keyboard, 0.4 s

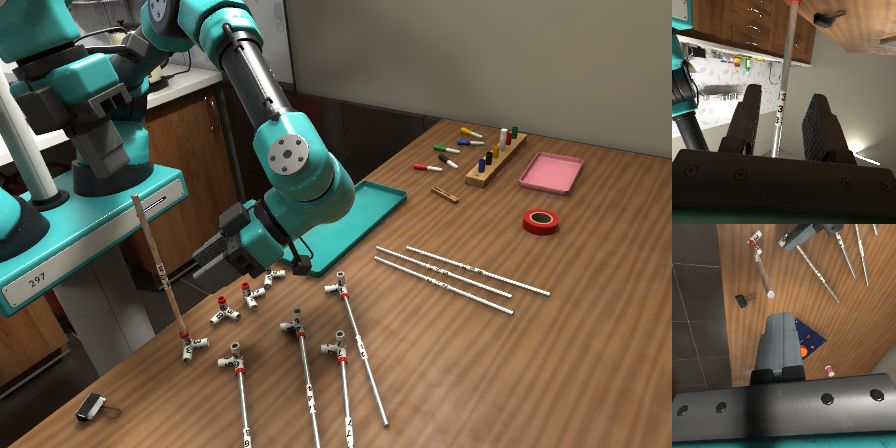R -267 215 477, 23 97 -6, 93 -24 -28, 0. L -205 399 508, -85 47 -25, 27 -3 -96, 39. Camera 533, -4 55 83, 100 8 0

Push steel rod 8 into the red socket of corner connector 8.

R> a4 r19 s16 e6 l7 L> d60 f9 w23 k2 e6 l15
